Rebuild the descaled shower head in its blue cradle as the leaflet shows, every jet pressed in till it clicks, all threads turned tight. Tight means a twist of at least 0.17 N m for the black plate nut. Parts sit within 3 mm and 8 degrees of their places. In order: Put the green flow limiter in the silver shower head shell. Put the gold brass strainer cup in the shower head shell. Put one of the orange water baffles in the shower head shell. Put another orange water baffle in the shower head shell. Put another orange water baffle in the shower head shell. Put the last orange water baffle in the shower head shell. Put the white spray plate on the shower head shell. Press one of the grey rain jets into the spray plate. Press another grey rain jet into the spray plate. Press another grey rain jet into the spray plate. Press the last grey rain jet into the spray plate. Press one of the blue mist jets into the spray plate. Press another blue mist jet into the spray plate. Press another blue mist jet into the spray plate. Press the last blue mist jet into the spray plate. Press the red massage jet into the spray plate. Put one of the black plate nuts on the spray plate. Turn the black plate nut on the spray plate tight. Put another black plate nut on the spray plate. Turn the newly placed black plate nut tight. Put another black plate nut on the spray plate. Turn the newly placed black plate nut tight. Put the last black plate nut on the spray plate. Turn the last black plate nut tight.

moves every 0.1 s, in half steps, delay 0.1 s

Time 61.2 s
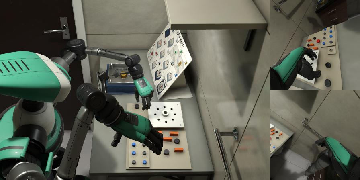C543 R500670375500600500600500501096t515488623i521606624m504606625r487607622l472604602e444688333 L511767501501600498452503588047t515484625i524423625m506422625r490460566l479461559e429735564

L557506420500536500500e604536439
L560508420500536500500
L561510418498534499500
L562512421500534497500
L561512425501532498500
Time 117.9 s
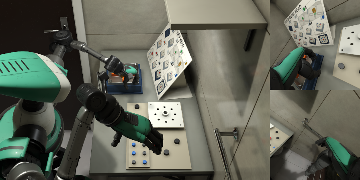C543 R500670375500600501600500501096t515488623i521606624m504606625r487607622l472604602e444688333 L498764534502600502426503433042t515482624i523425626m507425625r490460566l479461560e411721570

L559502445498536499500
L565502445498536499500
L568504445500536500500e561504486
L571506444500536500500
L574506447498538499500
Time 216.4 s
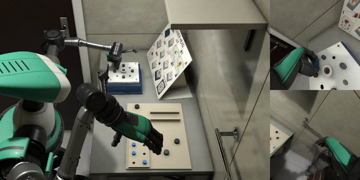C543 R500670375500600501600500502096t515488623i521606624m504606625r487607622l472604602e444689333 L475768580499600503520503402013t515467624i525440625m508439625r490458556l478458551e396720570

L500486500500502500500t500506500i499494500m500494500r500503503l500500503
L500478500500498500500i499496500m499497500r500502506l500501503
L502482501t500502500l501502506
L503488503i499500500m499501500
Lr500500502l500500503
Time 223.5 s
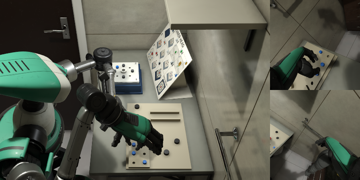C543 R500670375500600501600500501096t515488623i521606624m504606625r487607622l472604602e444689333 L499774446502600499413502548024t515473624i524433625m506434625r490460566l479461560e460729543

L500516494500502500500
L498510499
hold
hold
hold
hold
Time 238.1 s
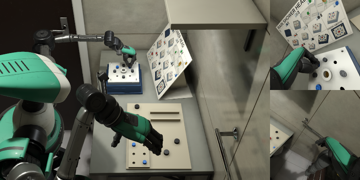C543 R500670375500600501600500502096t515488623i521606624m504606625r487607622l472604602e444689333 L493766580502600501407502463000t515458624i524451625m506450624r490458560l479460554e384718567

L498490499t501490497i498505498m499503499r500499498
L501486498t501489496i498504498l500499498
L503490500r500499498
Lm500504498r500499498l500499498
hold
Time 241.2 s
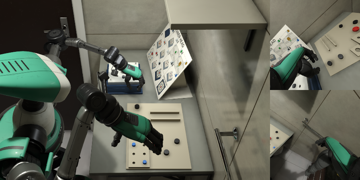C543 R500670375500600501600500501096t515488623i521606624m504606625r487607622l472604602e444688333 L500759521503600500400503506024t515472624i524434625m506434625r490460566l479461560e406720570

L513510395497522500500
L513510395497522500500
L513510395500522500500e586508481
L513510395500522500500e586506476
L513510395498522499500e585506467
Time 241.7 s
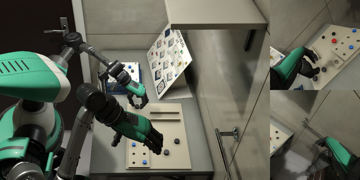C543 R500670375500600500600500501096t515488623i521606624m504606625r487607622l472604602e444688333 L503762493502600500403502526024t515472624i524434625m506434625r490460566l479461560e429722566

L513514395498522499500e585510462
L511514397498522499500
L511514397500522500500
L511514397500522500500
L511516397498522499500
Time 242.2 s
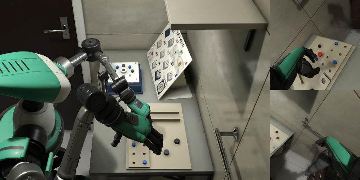C543 R500670375500600501600500501096t515488623i521606624m504606625r487607622l472604602e444689333 L507766465502600499411502545024t515472624i524434625m506434625r490460566l479461560e451726553

L512518400498520499500e564508436
L511518407498520499500e557506433
L510518420498518499500e543508442
L508520431498514499500
L506524450498510499500
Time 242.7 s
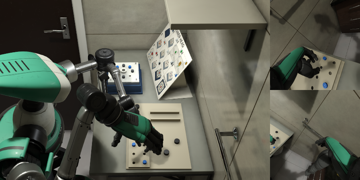C543 R500670375500600501600500501096t515488623i521606624m504606625r487607622l472604602e444688333 L510771440501600499420502560024t515472624i524434625m506434625r490460566l479461560e465728536

L503526466498506499500
L502524486
L501516496500502500500
L500508500
hold
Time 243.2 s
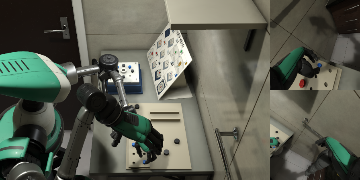C543 R500670375500600501600500501096t515488623i521606624m504606625r487607622l472604602e444688333 L511776434502600498423502564024t515472624i524434625m506434625r490460566l479461560e467731532

hold
hold
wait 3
L500506500
L502512501
L500518503
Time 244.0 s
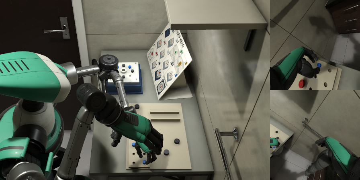C543 R500670375500600501600500501096t515488623i521606624m504606625r487607622l472604602e444688333 L511778434502600498423502564024t515472624i524434625m506434625r490460566l479461560e467732533

L499520502500498497500
L498518499
L498514499500500500500
L500510500
hold
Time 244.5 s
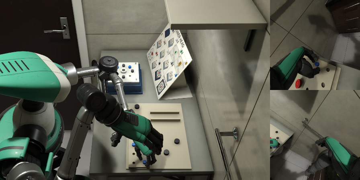C543 R500670375500600501600500501096t515488623i521606624m504606625r487607622l472604602e444688333 L511782434502600498423503564024t515472624i524434625m506434625r490460566l479461560e467734533

hold
Lt500498500i500503500m500502500
L500498500500502500500t500496500i500505500m500504500
L500498500500500500500i500505500m500504500
Lt500497500i500505500m500504500
Lt500497500i500505500m500504500
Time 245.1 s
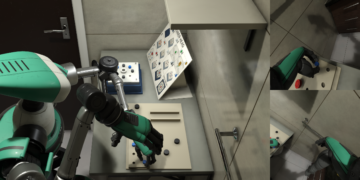C543 R500670375500600501600500501096t515488623i521606624m504606625r487607622l472604602e444689333 L511782434502600498423503563015t515469624i524439625m506438625r490460566l479461560e467734533

Li500505500m500505500
Lt500497500i500501500m500505500
Lt500499500i499502499m500501500
Lt501494498i499504498m500502498r500500499l500499499
L499500502500502500500t501489496i498507497m500504497r500500497l501500497
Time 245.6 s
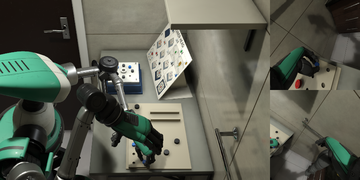C543 R500670375500600501600500501096t515488623i521606624m504606625r487607622l472604602e444688333 L511782434502600498423503564011t515467624i524442625m506441625r490460566l478461560e467734533

L499498502i499506498l501500497
L500494500500498500500i499506498m500505498r500500497l501499497
L500486500i499507498r500500497l501500497
L499476502500500500500r500500497l500500498
L497466510500504500500t501490497r500500497l500500498e497478513
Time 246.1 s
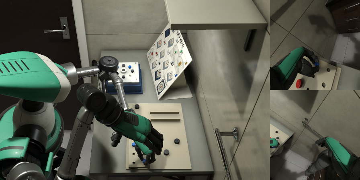C543 R500670375500600501600500502096t515488623i521606624m504606625r487607622l472604602e444688333 L511780434502600498423503563009t515466623i524443625m506442625r490460561l479461555e467733533

L493460523500506500500
L487462549500510500500t501489497r500499497l500499498
L482468571500516500500
L478472588500520500500t501488497m500506498l500499498
L473476597500522500500r499499499
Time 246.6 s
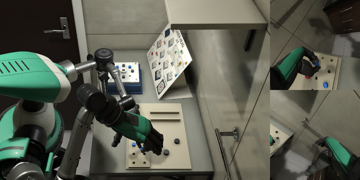C543 R500670375500600501600500502096t515488623i521606624m504606625r487607622l472604602e444689333 L507771448503600498431503572009t515466624i524443625m506442625r490459557l479459552e458728546

L473480600499524502500l500499499
L473482600500524503500t502488496i498507498m499506497r500499499l500499499
L472482602502524501500
L472484602502524501500
L473486603500522503500r499499499
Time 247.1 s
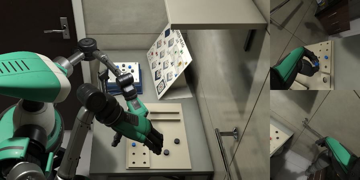C543 R500670375500600501600500502096t515488623i521606624m504606625r487607622l472604602e444689333 L499766475502600498447503585009t515466624i524443626m506442625r490458556l478458551e435725563

L473486603500522503500
L473486603500524500500
L473488603500524500500
L473488603500524503500
L472488605500524503500
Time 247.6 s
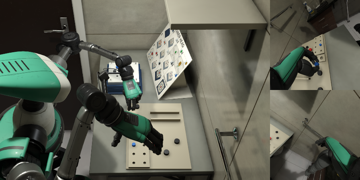C543 R500670375500600501600500502096t515488623i521606624m504606625r487607622l472604602e444689333 L492762502502600497466503594009t515466624i524443626m506442625r489457556l478458551e415722569

L472490605500524503500
L473490603502524501500
L472492602502524501500
L470492603500524503500
L472494605500524503500e483500501
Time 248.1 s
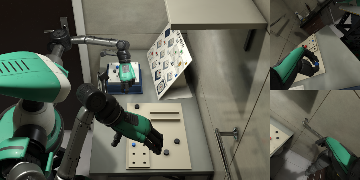C543 R500670375500600501600500502096t515488623i521606624m504606625r487607622l472604602e444689333 L484759529501600497487503599009t515466624i524443626m506442625r489457556l478458551e404719570

L473496603502524501500e490504502
L473498600502524501500e497506503
L474498596502522501500
L477504586502518501500
L480508573503516503500
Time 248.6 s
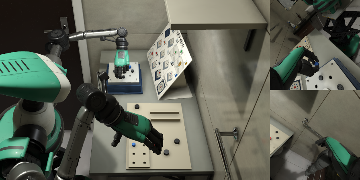C543 R500670375500600501600500502096t515488623i521606624m504606625r487607622l472604602e444689333 L478759554501600496507503600009t515466624i524443626m506442625r489457556l478458551e402719570

L486516554502514504500
L490522536500510503500
L494522519
L498516506
L500508500
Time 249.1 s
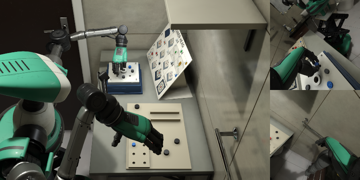C543 R500670375500600501600500501096t515488623i521606624m504606625r487607622l472604602e444689333 L475763563500600497514503599009t515466624i524443626m506442625r489457556l478458551e403720570

L500504500
hold
hold
L500498500
Lt500488496m500505498r500499500
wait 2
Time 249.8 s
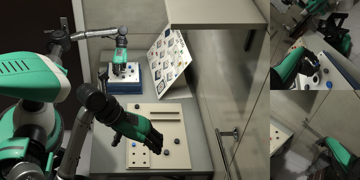C543 R500670375500600501600500501096t515488623i521606624m504606625r487607622l472604602e444689333 L475764563499600497514503599009t515466624i524443626m506442625r490457556l478458551e403720570

hold
hold
hold
L500504500t502486495i499508497m500507497
L499508502t502485495i499509497
L499510502
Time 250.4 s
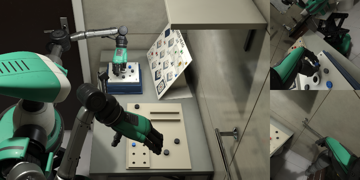C543 R500670375500600501600500502096t515488623i521606624m504606625r487607622l472604602e444689333 L475765563499600497514503599008t514466624i524443626m506442625r490457556l478458551e403720570

L499508502i498508497
L500506500t503485495
L500504500
hold
hold
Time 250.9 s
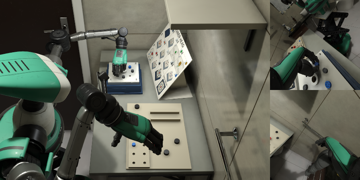C543 R500670375500600501600500502096t515488623i521606624m504606625r487607622l472604602e444689333 L475766563500600497514503599008t514466624i524443625m506442625r490457556l478458551e403720570

L499506502t504476491i497512495m499511495
L500510503t505471487i496515493m499514493
L500514503t505470486i496517493m499516492
L502520501
L502526501
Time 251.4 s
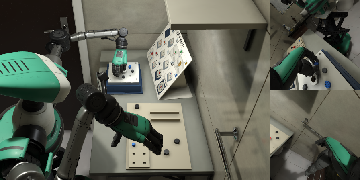C543 R500670375500600501600500501096t515488623i521606624m504606625r487607622l472604602e444689333 L475767563500600497514503599007t515464623i524443625m506442625r490457556l478458551e403720570

L502532504
L502534504
L503532503t504472487i496516493m499515492
Lt503475490i496514494m499513494
L502530504t503475490
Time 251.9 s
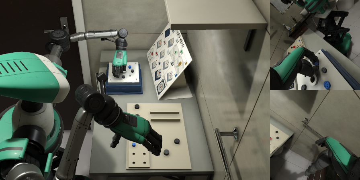C543 R500670374500600501600500502096t515488623i521606624m504606625r487607622l472604602e444689333 L475768563500600497514503599006t515464623i525444625m505443624r490457556l478458551e404720570

L502524504t504474489i496515494m501513494
L502518504t504473488i496516494
L502516504t504472488m500514493
L500516503t503473488m499514493
Lt503474489i496515494m499513493
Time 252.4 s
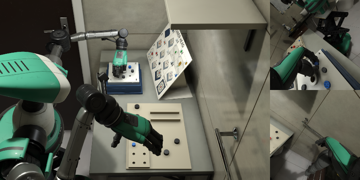C543 R500670375500600501600500501096t515488623i521606624m504606625r487607622l472604602e444689333 L475768563500600497514504599006t514464623i524443626m505442625r490457556l478458551e404720570

Lt503479492i497513495m500511495
Lt503482493i497511495m501509495
L502512501t502489497i498508498m501506498r500499498l500499499
L502508501t501495499i499504499m501503499
L499504502r500500499
L499500502r500501501l501501501
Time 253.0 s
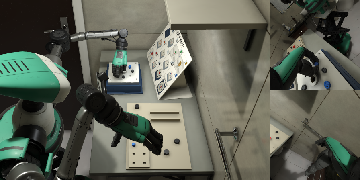C543 R500670375500600501600500501096t515488623i521606624m504606625r487607622l472604602e444689333 L475768563500600497514503599008t514466624i524443626m506442625r490456554l478457550e403720570

hold
L500498500
hold
Lt501493498r500500501l500500501
L500500500
hold
Lt501495499i499503499m500502499
L500500500500502500500t500498500i500501500m500501500
Lt500501500i500499500m500499500
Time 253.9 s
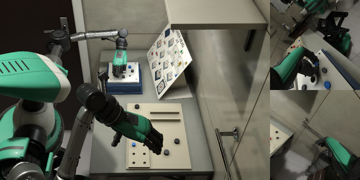C543 R500670375500600501600500502096t515488623i521606624m504606625r487607622l472604602e444688333 L475768563499600497515503599010t515466624i525442626m506441626r490457557l478458552e403720570

Lt500501500i500499500m500499500
Lt500502500i500498500m500498500
Lt500503500i500498500m500497500
L498498499t500505500i500493500m500494500r500501501l500501501
L498488499501500498500i499493499r500502504l501502503
L500478500501498498500i499496499r500501504l500500503
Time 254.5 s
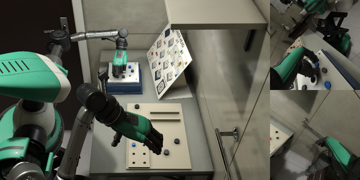C543 R500670375500600501600500501096t515488623i521606624m504606625r487607622l472604602e444689333 L475767563500600497515503599021t514472624i525435626m506435626r490458558l478459553e403720570

L500480500t501500500r500501503l501501504
L497488500r500500502l500500503
L497494500r500500502
Lr500500502l500500502
Lr500500502
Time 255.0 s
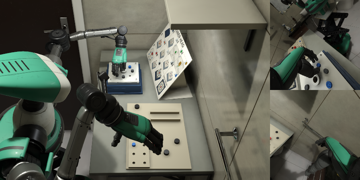C543 R500670375500600501600500501096t515488623i521606624m504606625r487607622l472604602e444689333 L475764563500600498514502599023t515472624i524434625m506434626r490459563l478460558e403719570

Lr500500502
Lt500498500i500502500m500504499r500501503l501501502
Lt500496500i500505500m500506499
L500502500500502500500t500496500
Lt500496500i500505500m500505500
L500502500500500500500t500496500i500505500m500504500
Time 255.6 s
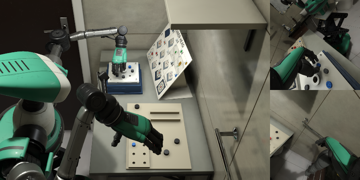C543 R500670375500600501600500501096t515488623i521606624m504606625r487607622l472604602e444689333 L475764563500600498515502599013t515468624i524439625m506440625r490460566l479461560e403720570

Li500505500m500504500
L500500500t500496500i500505500m500505500
L500500500t500496500i500505500m500504500
L500502500t500496500i500505500m500505500
L500508500t500496500i500504500
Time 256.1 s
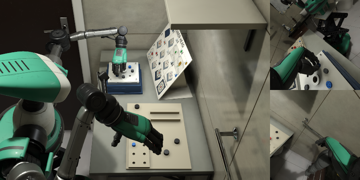C543 R500670375500600501600500501096t515488623i521606624m504606625r487607622l472604602e444689333 L475764563500600498515502599000t516462624i524447626m506447625r490460566l479461560e403720570

L500512500t499496500
L500516500m500501500
L500520500t500496499i499503499m500502500r500500499l500500499
L502524501t501491497i498505498m500504499r500500497l500500497
L502526501t501487495i498506497m500505498l501500497
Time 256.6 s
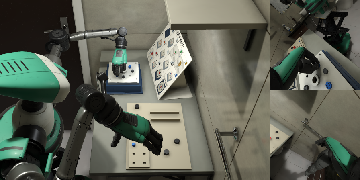C543 R500670374500600501600500502096t515488623i521606624m504606625r487607622l472604602e444689333 L475766563501600498515502599000t515461625i523451625m506451624r490460565l479461559e403720570

Li499505498r500500497
Li499506498r500500497l501499497
Lt501488496r500500497
Li498504498m499503499r500500497l500500498
Ll500500498
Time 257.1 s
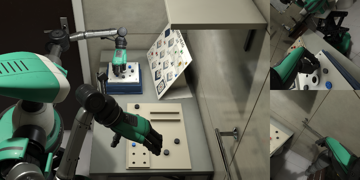C543 R500670374500600501600500502096t515488623i521606624m504606625r487607622l472604602e444689333 L475766563501600498515502599000t515460624i524452625m507452623r490460560l479460555e403720570

L502518501t500494498i500499500m500498501r500499500l501500500
L502508501t500505500i501490501m500488502r500499504l500500502
L501502498t500512500i501485501m501482502r500500504l500501505
L501494498t500514501i501484501m500483502r500501503
L498482499t499515501i499489500m500486502r500500502l500500503
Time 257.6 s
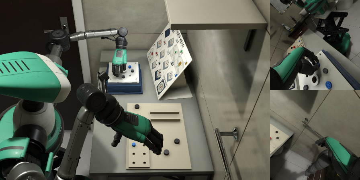C543 R500670375500600501600500501096t515488623i521606624m504606625r487607622l472604602e444689333 L475766563500600498515502599016t515468624i524437626m507437625r491460564l479461558e403720570

L500474494500498500500t500507500i499496499m500496500r500500502
L504472477500494500500t500501500l500500501
L509474458500490500500m500502500
L516482435500484500500t500498500
L520490415500480500500
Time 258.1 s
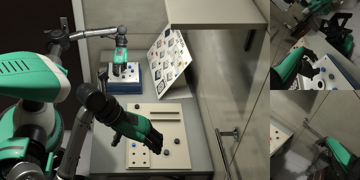C543 R500670375500600501600500501096t515488623i521606624m504606625r487607622l472604602e444688333 L477759554500600498507502600025t515473624i523433625m506434625r491460565l479461559e402719570

L522498400500478500500
L521502395500476500500
L524506392498474499500
L524508392498474499500
L524510392498474499500
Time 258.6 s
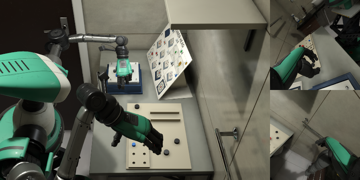C543 R500670375500600501600500501096t515488623i521606624m504606625r487607622l472604602e444688333 L483760527500600499485501599024t515473624i523433625m506434625r491460565l479461559e403719570

L524510392498474499500
L525510390498476499500
L525512390498476499500
L524516392498474499500
L524516392500474497500e566512490
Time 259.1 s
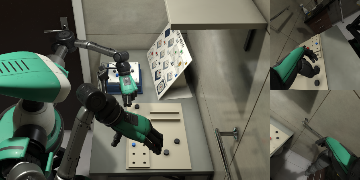C543 R500670375500600501600500501096t515488623i521606624m504606625r487607622l472604602e444689333 L489763498500600498463502593024t515473624i523433625m506434625r491460565l479461559e414722569

L524516392500476497500e578510482
L524516392500476497500
L524520394498476499500
L522522400498476499500
L520524412500478500500
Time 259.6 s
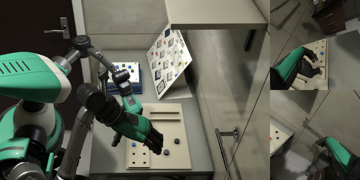C543 R500670375500600501600500501096t515488623i521606624m504606625r487607622l472604602e444689334 L496768471501600498444502583024t515473624i524433625m506434625r491460565l479461560e436725562

L516524425501482498500
L512528445500488497500
L507532464500492497500
L503526481
L501518493500498500500
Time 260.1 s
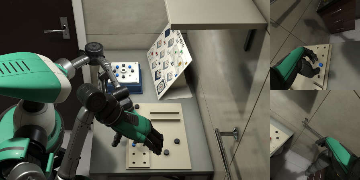C543 R500670375500600501600500502096t515488623i521606624m504606625r487607622l472604602e444689334 L498775457501600499436502576024t515473624i524433625m506434625r491460565l479461559e448729555

L500510500
hold
hold
L500500500
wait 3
L500506500498500499500
L500512500
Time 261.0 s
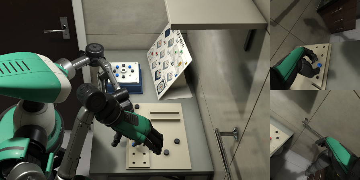C543 R500670375500600501600500501096t515488623i521606624m504606625r487607622l472604602e444689334 L499777457502600499435502576024t515473624i524433625m506434625r491460565l479461559e448730555

L499518502
L499520502
L500520500
L500516500
L500508500
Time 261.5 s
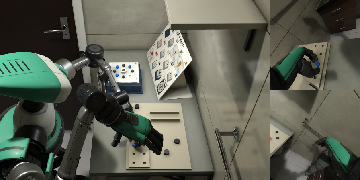C543 R500670375500600501600500501096t515488623i521606624m504606625r487607622l472604602e444689334 L499782457502600498435503576024t515473624i524433625m506434625r491460565l479461559e448732555

L500504500
hold
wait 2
L500500500t500496500i500503500m500505500
L500498500
Lt500496500i500503500m500505500
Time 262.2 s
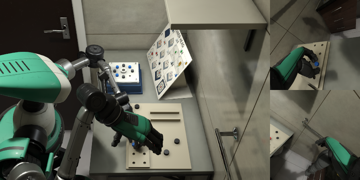C543 R500670375500600501600500502096t515488623i521606624m504606625r487607622l472604602e444689334 L499782457502600498435503576021t515471624i524435625m506436625r491460565l479461559e448732555

L500498500500498500500t500496500i500503500m500505500
L500498500500500500500t500496500i500503500m500505500
Lt500496500i500504500m500505500
Lt500501500m500499500
L498500499500498500500i500504501
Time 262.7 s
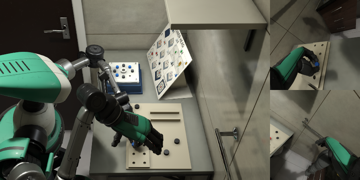C543 R500670375500600501600500501096t515488623i521606624m504606625r487607622l472604602e444689334 L499782457502600498435503576012t515467625i524440625m506442626r491460565l479461559e448732555

L497500500500500500500i500502500m500499499
Lt500494499m500505499
L500498500t501489497i499502498m500507498r499499498l500499498
L500496500r500500497l501500497
L500486500t501490497i499504498m499506497r500500497l501499497
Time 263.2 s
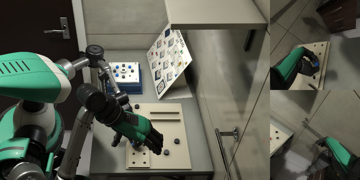C543 R500670375500600501600500501096t515488623i521606624m504606625r487607622l472604602e444689334 L499782457502600498435503576010t515466624i523441625m507442626r490460564l478461558e448732555

L500474503r500500497l501499497
L500462513500498500500t500490497m499507497r500500497
L498456527500494500500r500500497l500500498e478474520
L496458554500488500500r500500497l500500498
L495464580500484500500l500500498
